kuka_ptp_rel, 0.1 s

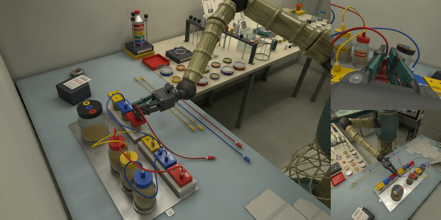R joints 119 36 38 105 -35 43 151, 938 -115 153, 88 47 -1, 47 -88 0, 11. Torso joints 523. Camera 929 621 737, -10 -77 -63, -99 12 1

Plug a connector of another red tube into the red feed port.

PTP_REL {A1 -0.44, A2 -0.05, A3 0.06, A4 -0.12, A5 -0.23, A6 0.24, A7 0.02}
GRIP(0.3)
